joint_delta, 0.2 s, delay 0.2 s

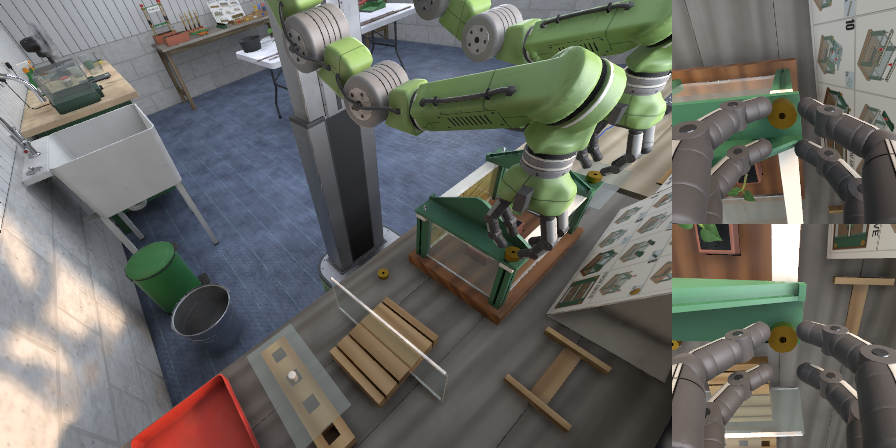R joints -5 29 19 59 129 136 131, 616 -152 232, 0 -1 -100, 100 5 0, 18, tips 18 -17 146, 18 17 147, -18 18 146, -18 -17 147. L joints -5 28 24 54 49 -134 -132, 618 148 232, 0 1 -100, 99 -13 0, 18, tips 19 17 147, 18 -17 147, -18 -17 147, -18 17 146. Torso joints 836. Base. Camera 753 -567 661, -64 36 -68, 61 78 -17

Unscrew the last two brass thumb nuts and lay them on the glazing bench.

R500514467512506492683501t500499500i500501500m500500500r500500500 L501507474516499505324501t499500500i500499499m500501500r500501500 B500500500
